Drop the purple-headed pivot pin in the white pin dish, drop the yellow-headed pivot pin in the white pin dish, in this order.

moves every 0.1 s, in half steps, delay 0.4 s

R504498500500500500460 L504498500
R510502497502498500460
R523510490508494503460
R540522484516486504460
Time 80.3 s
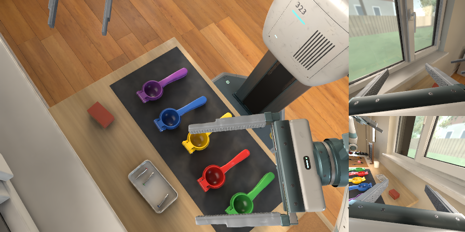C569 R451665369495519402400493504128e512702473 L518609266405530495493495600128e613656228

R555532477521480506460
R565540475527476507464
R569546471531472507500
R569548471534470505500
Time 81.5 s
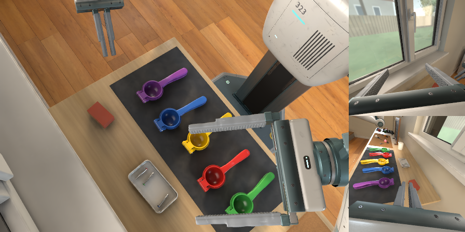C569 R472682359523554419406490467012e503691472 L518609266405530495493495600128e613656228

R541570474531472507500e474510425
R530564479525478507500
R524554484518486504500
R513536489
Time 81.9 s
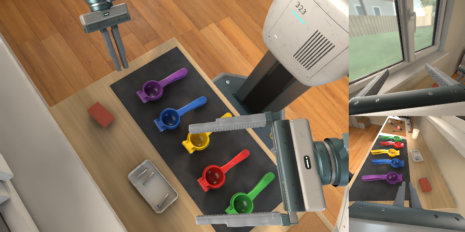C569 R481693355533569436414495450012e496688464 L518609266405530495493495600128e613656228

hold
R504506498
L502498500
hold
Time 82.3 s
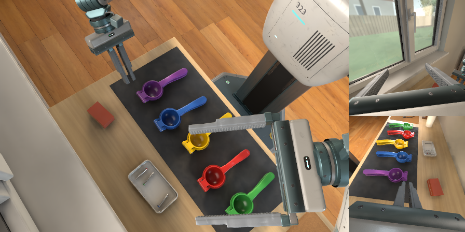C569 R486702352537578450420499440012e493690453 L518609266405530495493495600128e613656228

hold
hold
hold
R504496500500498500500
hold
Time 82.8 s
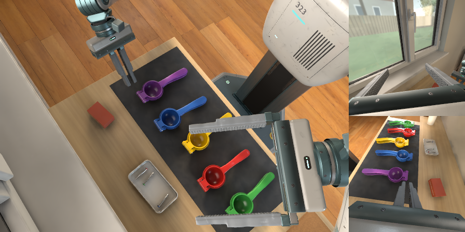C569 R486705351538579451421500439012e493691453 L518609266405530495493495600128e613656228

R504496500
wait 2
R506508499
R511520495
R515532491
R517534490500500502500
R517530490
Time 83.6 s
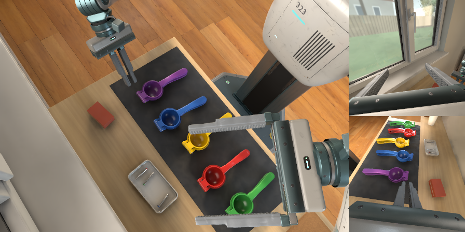C569 R487705351538579451421500439012e493691452 L518609266405530495493495600128e613656228

R515522490
R513516491
R509510493
hold
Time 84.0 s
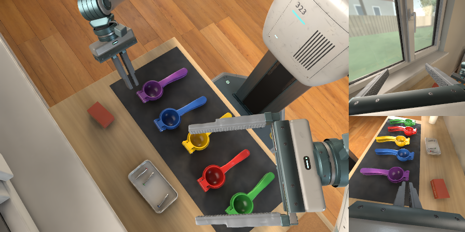C569 R488709350538579451421500439012e494693453 L518609266405530495493495600128e613656228

hold
hold
R504498500500500500497
hold
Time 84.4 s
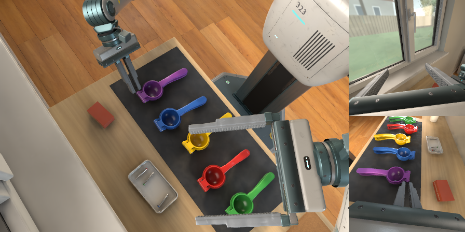C569 R490713348537579451421500439012e495695452 L518609266405530495493495600128e613656228

hold
hold
hold
hold
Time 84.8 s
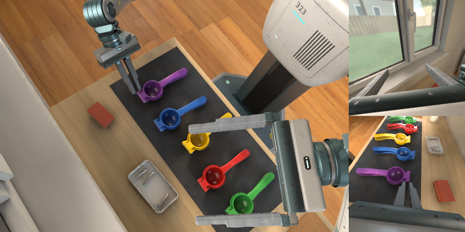C569 R490713348537579451421500439012e496695452 L518609266405530495493495600128e613656228

R495498512500504500500
R487500525500508500500
R480500536500508500500
R478500540500506500500
R476498540500504500500
R476498538500504500500
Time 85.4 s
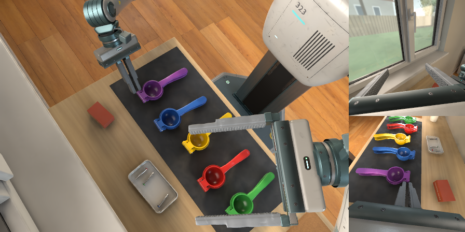C569 R490713349537579451420500439008e496695452 L518609265405530495493495600128e613656228

R478498538500504500500
R480498536500504500500
R487498527
hold
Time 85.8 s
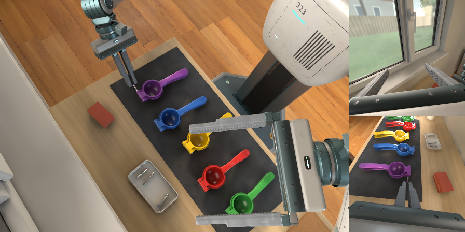C569 R486713355535579450418500442009e497693459 L518609266405530495493495600128e613656228

hold
hold
hold
R500486504
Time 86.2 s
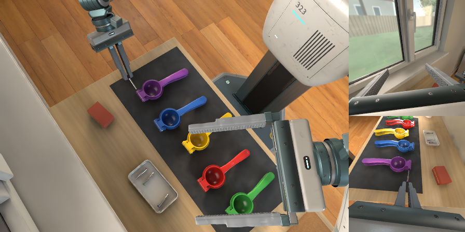C569 R483714360534579449417500444008e498691464 L518609266405530495493495600128e613656228

R500474504
R498454500500502502500
R503444486502502502500e479488472
R513446455
R524458422504502502500
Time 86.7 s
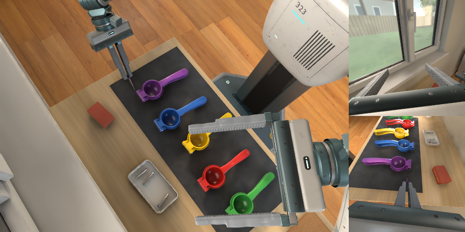C569 R483713361534579449417500444008e498691464 L518609266405530495493495600128e613656228

R535476395506504503500
R540488382
R543494376506504503500
R543496374506504505500
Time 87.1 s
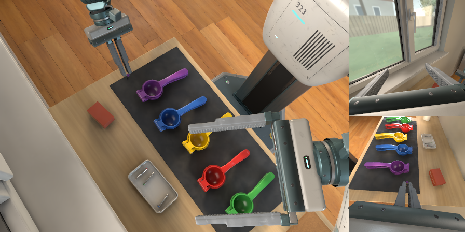C569 R482706359533579449416499445008e495688461 L518609266405530495493495600128e613656228

R543496374506506505500
R543496374506506505500e494510367
R543496374504506504500
R543496374504506504500
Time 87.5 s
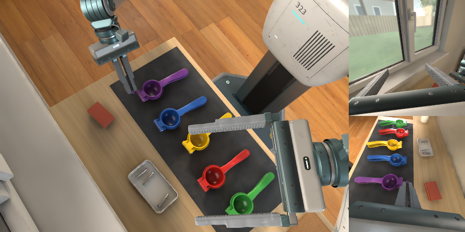C569 R488703341531581451416500446008e490690444 L518609265405530495493495600128e613656228

R543496376506506505500
R543496376506506505500
R541498378506506505500
R541502380504504504500e525488378
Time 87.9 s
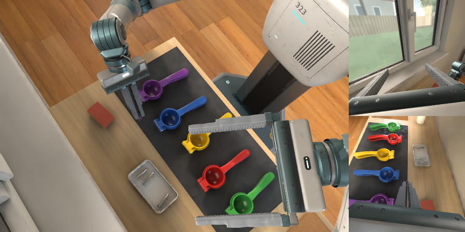C569 R494703322529584453414501449008e488692422 L518609266405530495493495600128e613656228

R538516389504504504500
R534532405
R523546432502504502500
R514552457
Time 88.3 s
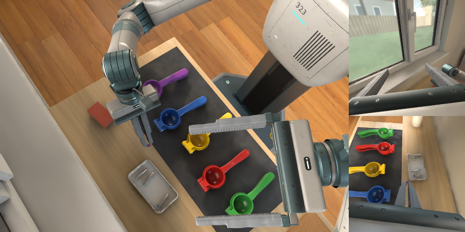C569 R502703299525586456412501452008e489689400 L518609265405530495493495600128e613656228

R506550481500502502500
R503540494
R502524498498500502497
hold
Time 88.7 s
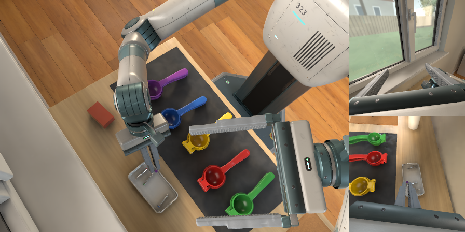C569 R507707282523588457412500453008e494689385 L519609265405530495493495600128e613656228

R502502502
R500498502500500500500
hold
R500498502
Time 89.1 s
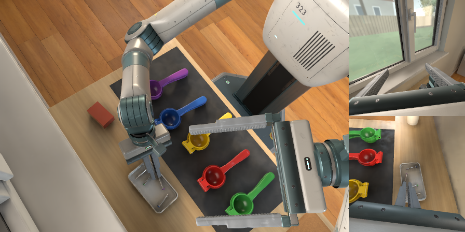C569 R508714279522588457411500454007e496692384 L519609265405530495493495600128e613656228

hold
R502488502500500500512
R504472504498498500500
R509450509496496498500
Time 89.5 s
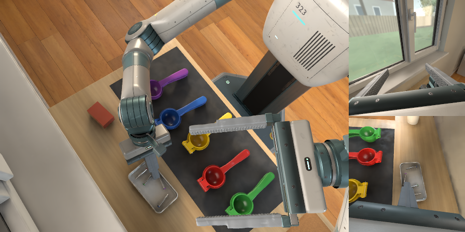C569 R508715279522588457411499454000e496692384 L519609265405530495493495600128e613656228

R520434518494492497500
R538430536492490495530
R561434557489486493500
R581454575487482491500e499530548
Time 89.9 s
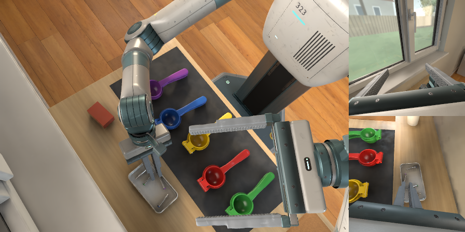C569 R508712279522588457412499453012e496691384 L519609265405530495493495600128e613656228

R596474584485480488500e510548557
R596494582487480489500
R589510574489482489500
R573520556493486493500
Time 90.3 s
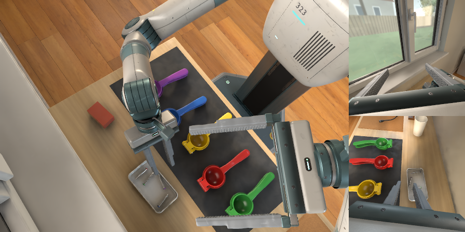C569 R515702285527585454414499448042e494689386 L519609265405530495493495600128e613656228

R553528536495492493500
R532526517
R517518508498498498500
hold
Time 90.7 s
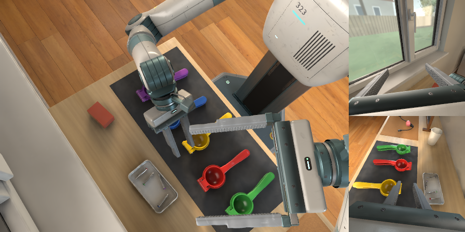C569 R530701297536579451420499440042e495697396 L519609265405530495493495600128e613656228

R504502502500498500500
hold
hold
R500514502
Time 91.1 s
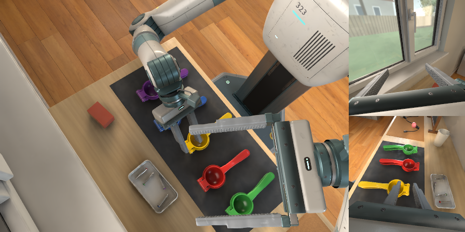C569 R535705300539578451422500438042e498702401 L519609265405530495493495600128e613656228

R500528502
R500536502
R500532502
R500520502
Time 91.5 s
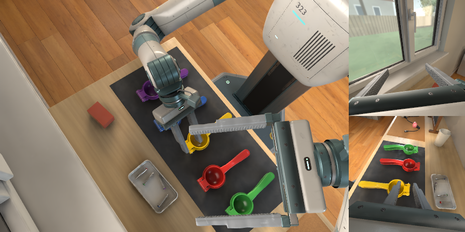C569 R535705301539578451422500437042e498703401 L518609265405530495493495600128e613656228

hold
R500500500500500500500
hold
R502498502500500500476
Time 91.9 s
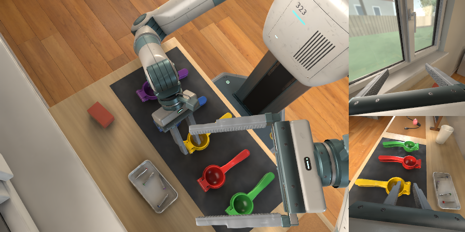C569 R535711301540578451422500437042e499705403 L519609265405530495493495600128e613656228

R502498502
hold
hold
R504498498500494500500
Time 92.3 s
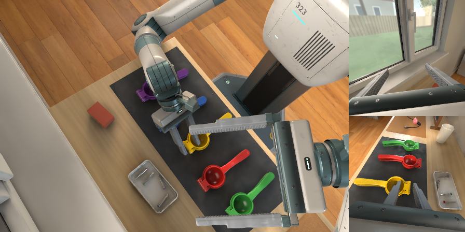C569 R535711300540578451422500437041e500705404 L519609265405530495493495600128e613656228

R511498493500484500500
R517498488500472500500
R524498484500464500500
R524498486500464500500
R519498488500468500500e505488456
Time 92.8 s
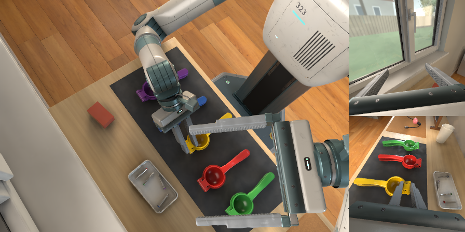C569 R535711300540578451423500437026e500705404 L519609265405530495493495600128e613656228

R515498491500478500500e505494468
hold
R506498499500496500517
hold
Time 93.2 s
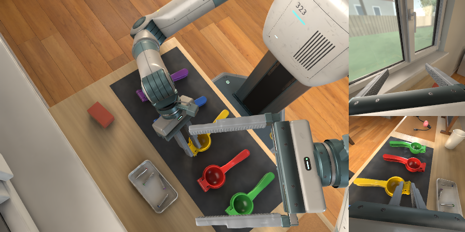C569 R538711298548578459435500424026e499703398 L518609265405530495493495600128e613656228

hold
hold
R498492502
R495480506
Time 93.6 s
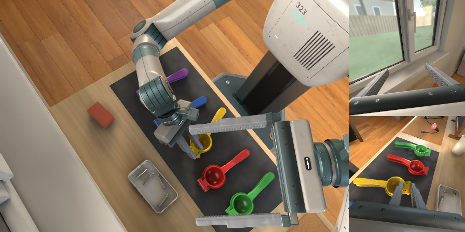C569 R540711297551578464443500418037e500702394 L519609265405530495493495600128e613656228

R483470510
R468466521
R453472529
R444480534
R446490533500500500470
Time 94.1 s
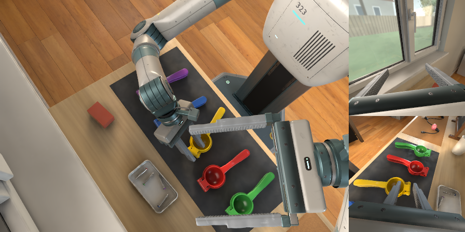C569 R540711297552578464443500418043e499701394 L519609265405530495493495600128e614656228

R455496528
R470498519
R485500512
hold
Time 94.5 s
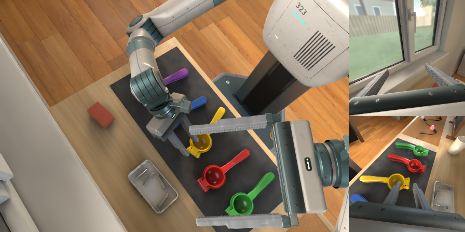C569 R533706300551578464443500418043e496698397 L519609265405530495493495600128e613656228

hold
hold
hold
hold
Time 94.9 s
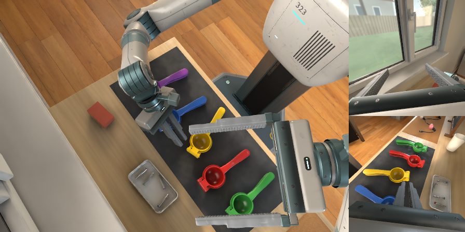C569 R527706304551578464443500418013e494697401 L518609265405530495493495600128e613656228

R504508496
R511520493
R515530490500498500500
R517532488
R517526490
R515520491
R513514493
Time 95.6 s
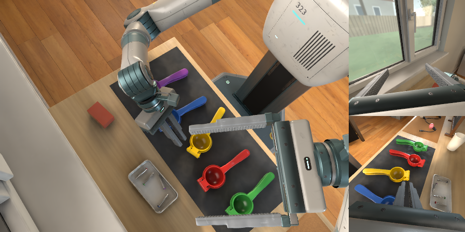C569 R527707304551578464443500418013e494697401 L518609265405530495493495600128e613656228

R511510495
R508506497
hold
hold
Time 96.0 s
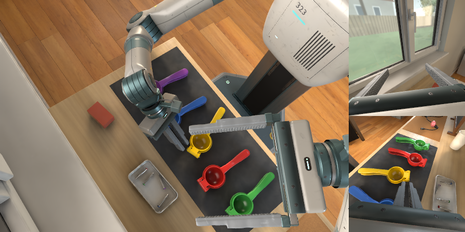C569 R530712302552578465444500417013e496700400 L519609265405530495493495600128e613656228

R502500500500500500497
hold
R502498500500500500497
hold
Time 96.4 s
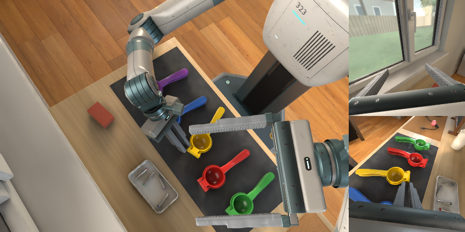C569 R531713301552578465443500417012e497701400 L518609265405530495493495600128e613656228

hold
hold
R489498511498504500500
R478500522498508500500e500508524
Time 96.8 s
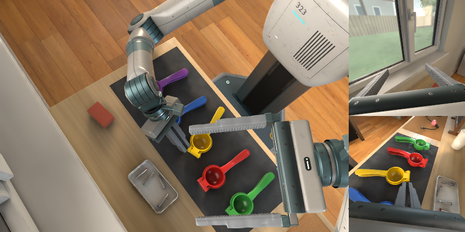C569 R531713301552578465444500417008e497701400 L518609265405530495493495600128e613656228

R469500529
R469500531500506500500
R467500531500504500500
R467500531500504500500
R466498533500504500500
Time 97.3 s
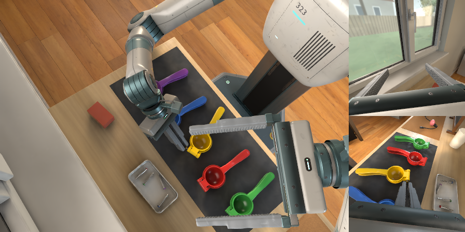C569 R529714302551578463441500419008e497701401 L519609265405530495493495600128e613656228

R469498531500504500500
R480498522
hold
hold
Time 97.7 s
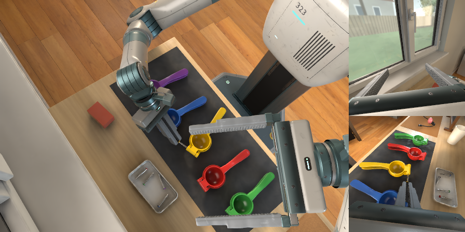C569 R523714307550578462439500421008e496701407 L519609265405530495493495600128e613656228

R500500502
hold
hold
R498488504
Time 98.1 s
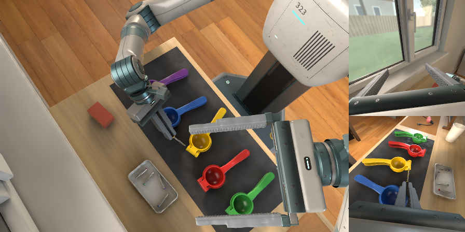C569 R520714310550577461438500421008e495701412 L519609265405530495493495600128e613656228

R495474506
R490456501502504500500
R485446492504510502500
R477448465506518503500
R470456437506524505500
R463472406507532507500
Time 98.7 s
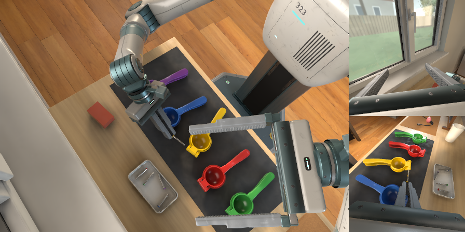C569 R519712311549578461438500421008e494700412 L518609265405530495493495600128e613656228

R461484389509538509500e504468406
R460496383511542509500e510470401
R462502385511542509500e516472403
R466518398509538509500
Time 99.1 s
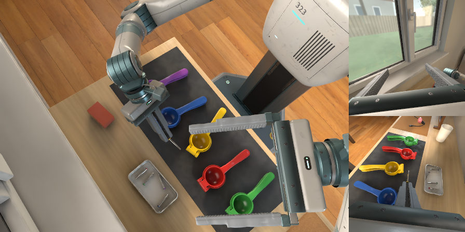C569 R515704304544580459430501428008e491695406 L518609266405530495493495600128e613656228

R471530415507532509500
R480546440505526507500
R488550463503520506500
R494548481
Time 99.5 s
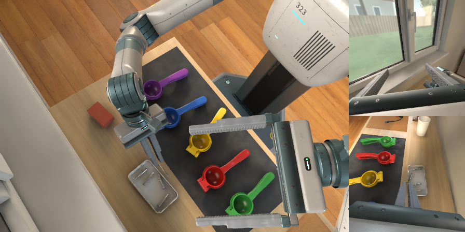C569 R508703285531584456416502446008e492689391 L518609265405530495493495600128e613656228

R497538494
hold
R500510502
hold
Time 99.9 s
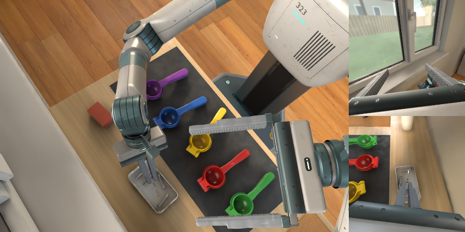C569 R505711275522587455409501458008e495688382 L519609265405530495493495600128e613656228

hold
hold
hold
hold
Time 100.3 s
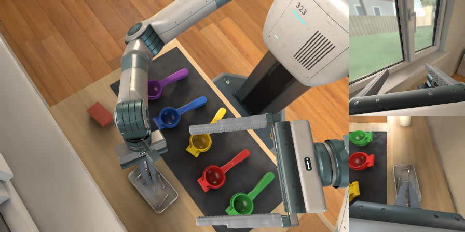C569 R505715274520587455409500459008e496690382 L519609265405530495493495600128e614656228

hold
R500498504
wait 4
R502498502500500500504
hold
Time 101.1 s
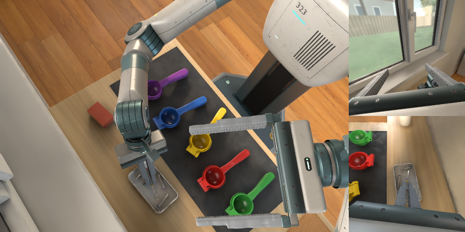C569 R505715274520587455409500459008e496690383 L519609265405530495493495600128e614656228

hold
hold
R502488504
R501472506
R505450515498500500540
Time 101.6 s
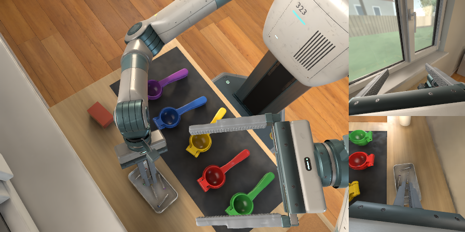C569 R505715274520587455409500459012e496690383 L519609265405530495493495600128e613656228

R507430525496500500540
R512414539494500497540e482482516
R516404558492500495540e479486528
R520400574489500493540
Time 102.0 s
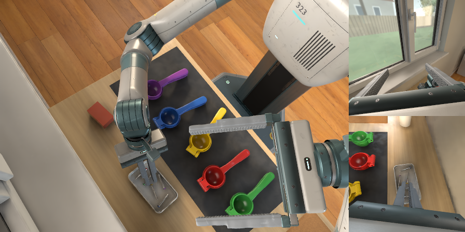C569 R505713275520587455409500459012e496690383 L519609265405530495493495600128e613656228

R525402589489500493540
R528410595488500495535
R529424593488500495500
R526440583490498495500
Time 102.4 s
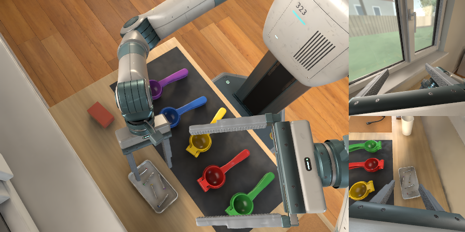C569 R507699281521585452408500460093e493687385 L519609265405530495493495600128e614656228

R519456566492498495500
R513472546
R509486525
hold
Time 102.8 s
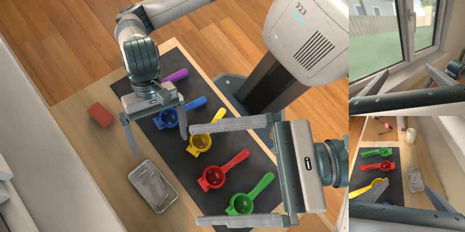C569 R511685296523581445408499460128e489686395 L519609265405530495493495600128e613656228

hold
hold
hold
hold
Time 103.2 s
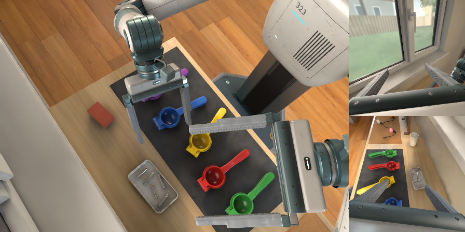C569 R513680303524579443408500460128e487685402 L518609265405530495493495600128e613656228

hold
hold
hold
hold
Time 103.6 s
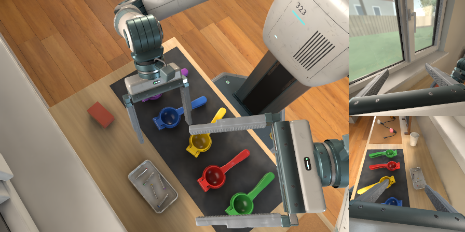C569 R513680303525579444409500460128e487685402 L518609265405530495493495600128e613656228

hold
hold
hold
